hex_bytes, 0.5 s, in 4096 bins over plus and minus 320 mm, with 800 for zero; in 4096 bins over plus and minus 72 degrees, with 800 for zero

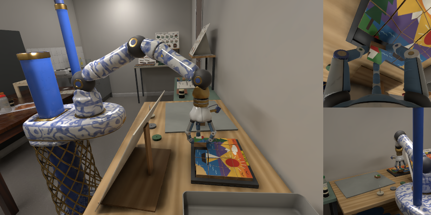R 136 386 624, -3 100 -5, -7 -5 -100, 48, tips 0 -30 145, 30 14 146, -30 14 146. Base. Camera 448, -2 35 94, 100 6 0

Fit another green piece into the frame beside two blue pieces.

8097F781D80C810811C43800800800800800800800800800800800800
